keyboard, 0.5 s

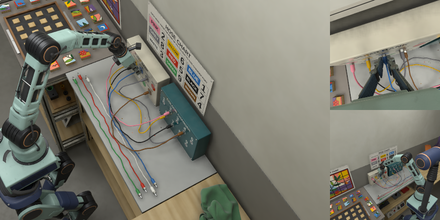R -53 1400 1173, 37 91 21, 50 0 -87, 14. Base. Camera 1543, 5 83 56, 100 -6 0

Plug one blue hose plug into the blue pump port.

> a5 s2 j1 x14
